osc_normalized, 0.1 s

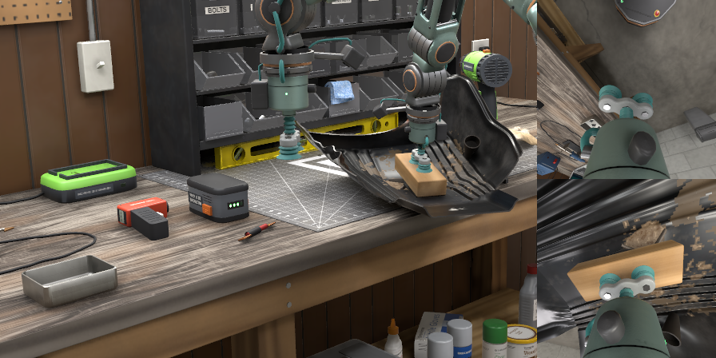R 300 -669 50, 4 -15 -99, 25 -96 15, 0. L 506 -27 223, 0 0 -100, 0 100 0, 40. Camera 403 1081 462, 12 -96 -24, -99 -11 -4

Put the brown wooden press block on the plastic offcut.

[0.002, -0.001, -0.002, 0.000, 0.000, 0.000, 1.00, 0.000, 0.000, 0.000, 0.000, 0.000, 0.000, -1.00]
